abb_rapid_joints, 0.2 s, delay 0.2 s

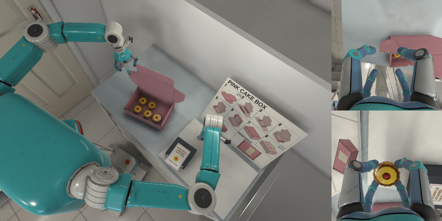R joints 40 75 -42 90 75 -84 -110, 462 -507 959, 6 -10 -99, -65 75 -11, 46, tips 0 -30 122, 29 0 122, 0 29 122, -30 0 122. L joints 97 25 -80 64 -76 83 18, 532 24 1090, 0 -11 -99, 77 -63 7, 61, tips 0 37 123, 37 0 123, 0 -37 123, -37 0 123. Torso joints 522. Base. Camera 115 -464 1886, 36 22 -91, 53 -85 0
T_ROB_R: MoveAbsJ [39.7,74.9,-41.9,89.9,75.2,-84.3,-109.7], vmax, fine, tool0;
T_ROB_R: g_MoveTo 46.1;
T_ROB_R: Set_thumb [0.0,-30.4,122.3];
T_ROB_R: Set_index [29.3,0.0,122.3];
T_ROB_R: Set_middle [0.0,29.1,122.1];
T_ROB_R: Set_ring [-29.7,0.0,122.4];
T_ROB_L: MoveAbsJ [97.4,25.1,-80.2,63.9,-76.1,82.7,18.0], vmax, fine, tool0;
T_ROB_L: g_MoveTo 61.1;
T_ROB_L: Set_thumb [0.0,37.1,122.7];
T_ROB_L: Set_index [37.4,0.0,123.3];
T_ROB_L: Set_middle [0.0,-37.4,123.0];
T_ROB_L: Set_ring [-37.1,0.0,123.3];
Set_torso [521.8];
Set_base [0.0,0.0,0.0];

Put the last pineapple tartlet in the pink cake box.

T_ROB_R: MoveAbsJ [47.4,64.6,-47.0,96.1,70.9,-89.6,-97.4], vmax, fine, tool0;
T_ROB_R: g_MoveTo 31.5;
T_ROB_R: Set_thumb [0.0,-24.3,120.2];
T_ROB_R: Set_index [19.2,0.0,119.3];
T_ROB_R: Set_middle [0.0,19.1,119.3];
T_ROB_R: Set_ring [-19.8,0.0,119.5];
T_ROB_L: MoveAbsJ [97.3,25.0,-80.3,64.0,-76.1,82.6,18.0], vmax, fine, tool0;
T_ROB_L: g_MoveTo 61.2;
T_ROB_L: Set_thumb [0.0,36.9,122.7];
T_ROB_L: Set_index [37.5,0.0,123.3];
T_ROB_L: Set_middle [0.0,-36.6,123.3];
T_ROB_L: Set_ring [-36.7,0.0,123.3];
Set_torso [522.9];
Set_base [-0.1,-0.1,0.0];
